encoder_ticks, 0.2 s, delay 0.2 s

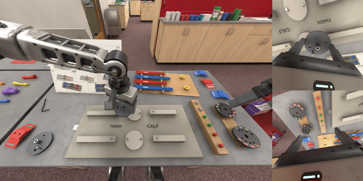R joints 108 100 -79 139 -79 101 -140, 275 -351 207, 22 0 -97, 0 100 0, 110. L joints 104 25 -107 118 -83 75 -115, 340 55 88, -1 1 -100, 42 91 1, 85. Torso joints 336. Base. Head 0 47. Camera 120 0 429, 68 0 -73, 0 -100 0
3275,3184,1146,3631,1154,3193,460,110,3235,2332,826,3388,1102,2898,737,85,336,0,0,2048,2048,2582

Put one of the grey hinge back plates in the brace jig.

3276,3184,1147,3630,1156,3194,459,110,3185,2226,810,3319,1060,2863,726,75,335,0,0,2048,2048,2582
